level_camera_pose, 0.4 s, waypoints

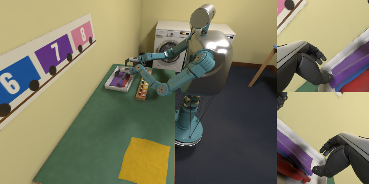R -92 721 1209, -46 88 11, -85 -48 21, 43, tips 15 18 124, 21 76 125, 4 76 125. L -155 719 1024, -46 88 12, 86 47 -21, 41, tips 15 -19 124, 21 -75 126, 4 -75 125. Base. Camera 818, 0 66 75, 100 -1 0
R477680552454588511415452521043t500500500i500500500m500500500 L461680506454588512586547479041t500500500i500500500m500500500 B500500500

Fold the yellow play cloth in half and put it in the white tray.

R483671551462592510411461522094t501473500i500525500m500529500 L467671504464593510590538478093t500528500i500473500m500471500
